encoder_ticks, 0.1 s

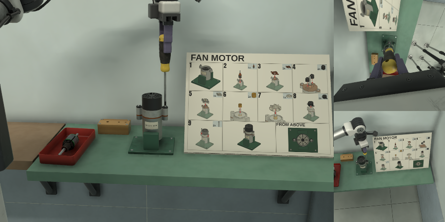R joints 0 113 87 72 69 100 -3, 696 -364 299, 0 1 -100, -95 -31 0, 32. Torso joints 627. Camera -285 -422 472, 94 5 -34, 6 -100 0
2047,3334,3034,2870,2832,3190,2015,32,627

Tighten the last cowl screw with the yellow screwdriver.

2054,3378,3018,2829,2815,3221,1967,23,627
